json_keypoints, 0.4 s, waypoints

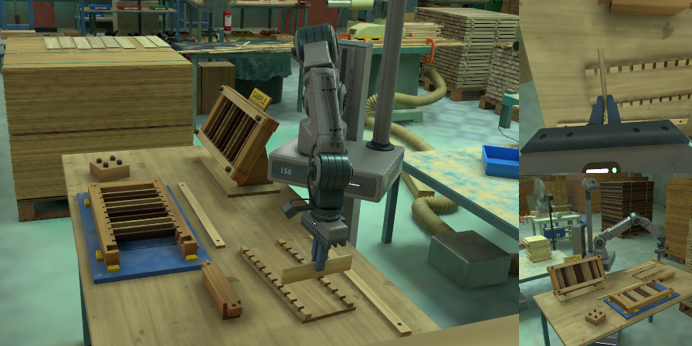R 616 193 115, -5 -7 -100, -63 -77 8, 6. Base. Camera 1730 533 754, -86 -38 -35, -42 91 4
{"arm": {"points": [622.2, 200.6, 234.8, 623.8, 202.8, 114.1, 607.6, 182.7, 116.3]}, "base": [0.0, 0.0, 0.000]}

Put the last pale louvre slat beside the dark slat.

{"arm": {"points": [641.0, 69.1, 239.4, 627.6, 50.9, 121.1, 615.1, 36.2, 126.5]}}
